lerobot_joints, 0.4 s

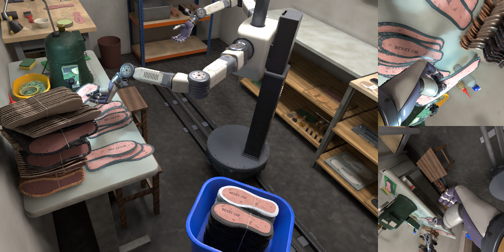R joints 109 51 -119 106 -56 23 -41, 597 -80 919, 37 93 0, 12 -5 -99, 47, tips 15 16 124, 20 78 125, 4 77 126, -12 78 122, -27 80 109. L joints 79 84 -81 78 -129 49 39, 581 750 918, 82 57 -3, 12 -13 98, 0, tips 15 -39 124, 20 -54 125, 5 -51 125, -13 -48 122, -28 -49 109. Torso joints 542. Base. Camera -275 1541 1706, 31 -69 -65, -89 -45 6
{"right_j1.pos": 109.2, "right_j2.pos": 50.7, "right_j3.pos": -119.0, "right_j4.pos": 105.8, "right_j5.pos": -56.1, "right_j6.pos": 22.7, "right_j7.pos": -40.7, "right_grip.pos": 49, "right_thumb_x.pos": 15.0, "right_thumb_y.pos": 15.6, "right_thumb_z.pos": 124.4, "right_index_x.pos": 20.5, "right_index_y.pos": 77.9, "right_index_z.pos": 125.4, "right_middle_x.pos": 4.4, "right_middle_y.pos": 77.4, "right_middle_z.pos": 125.6, "right_ring_x.pos": -12.3, "right_ring_y.pos": 78.3, "right_ring_z.pos": 121.7, "right_little_x.pos": -27.4, "right_little_y.pos": 80.2, "right_little_z.pos": 109.1, "left_j1.pos": 79.4, "left_j2.pos": 83.7, "left_j3.pos": -81.2, "left_j4.pos": 77.9, "left_j5.pos": -129.2, "left_j6.pos": 49.2, "left_j7.pos": 39.0, "left_grip.pos": 0, "left_thumb_x.pos": 15.2, "left_thumb_y.pos": -38.6, "left_thumb_z.pos": 123.9, "left_index_x.pos": 19.9, "left_index_y.pos": -53.9, "left_index_z.pos": 124.8, "left_middle_x.pos": 4.7, "left_middle_y.pos": -50.8, "left_middle_z.pos": 125.0, "left_ring_x.pos": -12.9, "left_ring_y.pos": -47.7, "left_ring_z.pos": 121.7, "left_little_x.pos": -27.7, "left_little_y.pos": -49.4, "left_little_z.pos": 109.5, "t1.pos": 541.9, "forward.pos": 0.0, "left.pos": 0.0, "turn_left.pos": 0.0}

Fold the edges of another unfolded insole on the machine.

{"right_j1.pos": 109.1, "right_j2.pos": 50.6, "right_j3.pos": -118.9, "right_j4.pos": 105.7, "right_j5.pos": -56.1, "right_j6.pos": 22.7, "right_j7.pos": -40.7, "right_grip.pos": 49, "right_thumb_x.pos": 15.0, "right_thumb_y.pos": 15.4, "right_thumb_z.pos": 124.7, "right_index_x.pos": 20.4, "right_index_y.pos": 77.7, "right_index_z.pos": 125.6, "right_middle_x.pos": 4.4, "right_middle_y.pos": 77.2, "right_middle_z.pos": 125.5, "right_ring_x.pos": -12.2, "right_ring_y.pos": 77.8, "right_ring_z.pos": 121.6, "right_little_x.pos": -27.3, "right_little_y.pos": 80.5, "right_little_z.pos": 109.1, "left_j1.pos": 79.3, "left_j2.pos": 81.5, "left_j3.pos": -80.9, "left_j4.pos": 72.4, "left_j5.pos": -128.1, "left_j6.pos": 47.3, "left_j7.pos": 35.4, "left_grip.pos": 0, "left_thumb_x.pos": 14.8, "left_thumb_y.pos": -53.6, "left_thumb_z.pos": 117.9, "left_index_x.pos": 19.9, "left_index_y.pos": -45.8, "left_index_z.pos": 122.1, "left_middle_x.pos": 4.6, "left_middle_y.pos": -46.3, "left_middle_z.pos": 122.8, "left_ring_x.pos": -12.6, "left_ring_y.pos": -46.7, "left_ring_z.pos": 121.3, "left_little_x.pos": -27.5, "left_little_y.pos": -50.2, "left_little_z.pos": 109.4, "t1.pos": 541.9, "forward.pos": 0.1, "left.pos": -0.1, "turn_left.pos": 0.0}
